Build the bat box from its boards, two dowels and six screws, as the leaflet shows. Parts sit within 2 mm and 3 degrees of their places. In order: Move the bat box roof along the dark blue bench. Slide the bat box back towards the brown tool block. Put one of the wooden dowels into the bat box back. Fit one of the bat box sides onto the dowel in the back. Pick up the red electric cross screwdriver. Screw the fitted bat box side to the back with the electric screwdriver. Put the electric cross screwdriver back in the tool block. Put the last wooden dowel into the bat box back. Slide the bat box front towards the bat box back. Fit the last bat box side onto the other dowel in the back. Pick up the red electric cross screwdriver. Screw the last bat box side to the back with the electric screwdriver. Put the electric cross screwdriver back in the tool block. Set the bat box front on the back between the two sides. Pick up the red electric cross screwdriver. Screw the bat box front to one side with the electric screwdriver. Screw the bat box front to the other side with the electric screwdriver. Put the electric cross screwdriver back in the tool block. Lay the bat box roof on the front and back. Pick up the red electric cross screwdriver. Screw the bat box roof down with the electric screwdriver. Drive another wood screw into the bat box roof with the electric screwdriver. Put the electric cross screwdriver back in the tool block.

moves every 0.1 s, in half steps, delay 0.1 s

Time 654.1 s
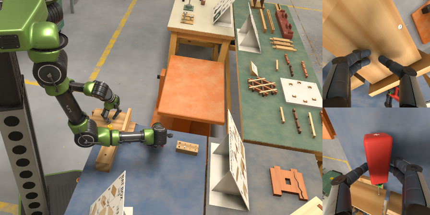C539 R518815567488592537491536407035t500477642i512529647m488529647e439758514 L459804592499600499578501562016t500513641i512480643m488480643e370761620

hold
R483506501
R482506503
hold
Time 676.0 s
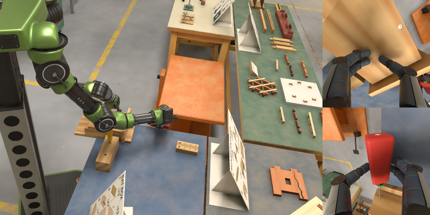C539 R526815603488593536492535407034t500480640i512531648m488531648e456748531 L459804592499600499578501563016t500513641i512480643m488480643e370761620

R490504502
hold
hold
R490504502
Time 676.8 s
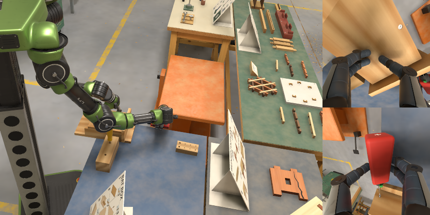C539 R526815603488593536492535407034t500480640i512531648m488531648e456749531 L459804592499600499578501563016t500513641i512480643m488480643e370761620

R490504502
hold
R489504504
hold
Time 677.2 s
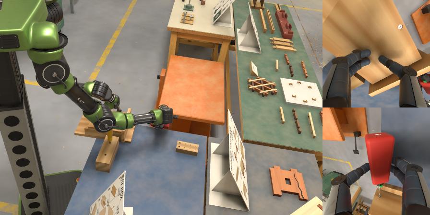C539 R526815603488593536492535407034t500480640i512531648m488531648e456749531 L459804592499600499578501563016t500513641i512480643m488480643e370761620

R487504502
hold
hold
hold
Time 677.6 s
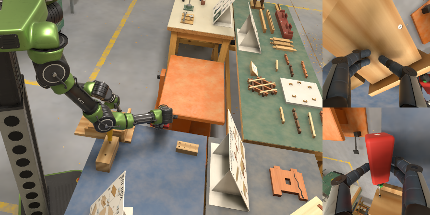C539 R526815603488593536492535407034t500480640i512531648m488531648e456749530 L459804592499600499578501563016t500513641i512480643m488479643e370761620

hold
hold
R487504502
hold
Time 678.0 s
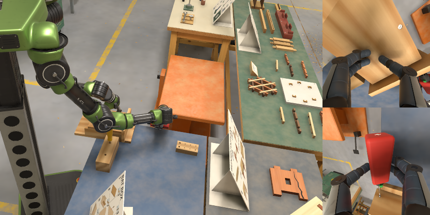C539 R525815603488593536492535407034t500480640i512531648m488531648e456749530 L459804592499600499578501563016t500513641i512480643m488479643e370761620

hold
hold
hold
R489504504
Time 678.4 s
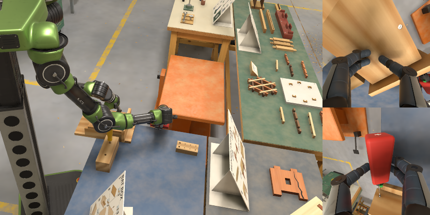C539 R525815603488593536492535407034t500480640i512531648m488531648e455749530 L459804592499600499578501563016t500513641i512480643m488479643e370761620

hold
Rt500528486i500468489m500467488
hold
hold
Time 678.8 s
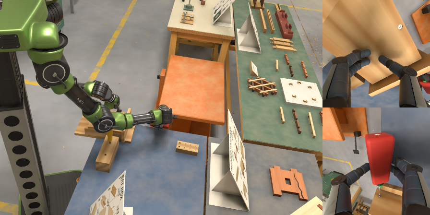C539 R525815603488593536492535407034t500480640i512531648m488531648e455749530 L459804592499600499578501563016t500513641i512480643m488479643e370761620

hold
hold
hold
hold
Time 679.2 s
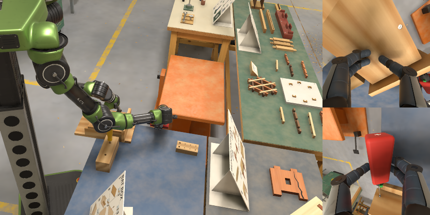C539 R525815604488593536492535407034t500480640i512531648m488531648e455749530 L459804592499600499578501563016t500513641i512480643m488480643e370761620

hold
hold
hold
hold
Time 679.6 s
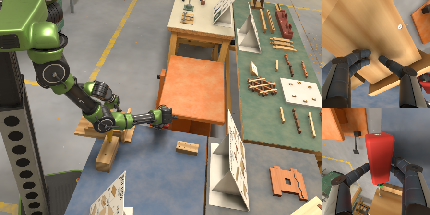C539 R525815604488593536492535407034t500480640i512531648m488531648e455749530 L459804592499600499578501563016t500513641i512480643m488480643e370761620

hold
hold
hold
hold
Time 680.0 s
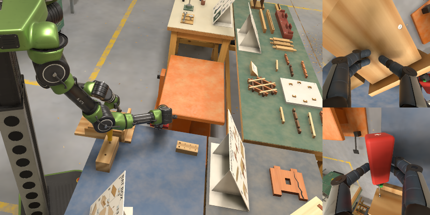C539 R525815604488593536492535407034t500480640i512531648m488531648e455749530 L459804592499600499578501563016t500513641i512480643m488480643e370761620

hold
hold
hold
hold
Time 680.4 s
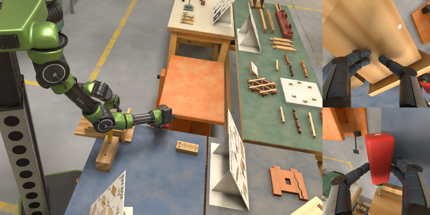C539 R525815604488593536492535407034t500480640i512531648m488531648e455749530 L459804592499600499578501563016t500513641i512480643m488480643e370761620

hold
hold
hold
hold
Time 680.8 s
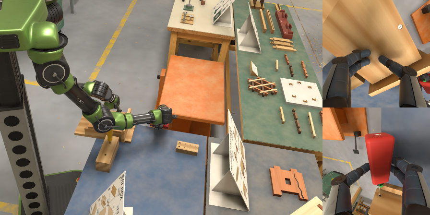C539 R525815604488593536492535407034t500480640i512531648m488531648e455749530 L459804592499600499578501563016t500513641i512480643m488480643e370761620

hold
hold
hold
R490504502
